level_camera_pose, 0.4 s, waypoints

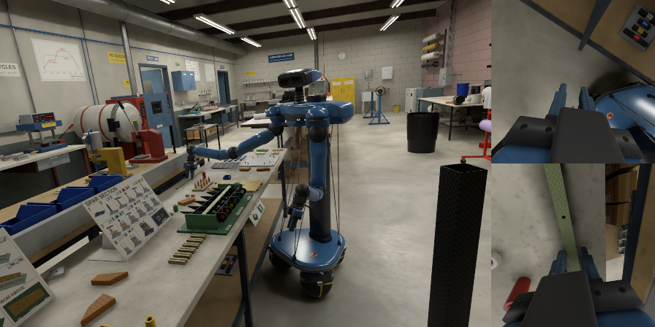R -493 632 2169, -20 98 6, -94 -21 27, 30. L 180 761 1459, -34 94 -3, -8 0 100, 27. Base. Camera 1434, -2 25 97, 100 9 0
R377658792480598506406479527030 L545690615466594497492500600027 B500500500

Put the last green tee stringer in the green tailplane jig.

R377659792480598506406479527000
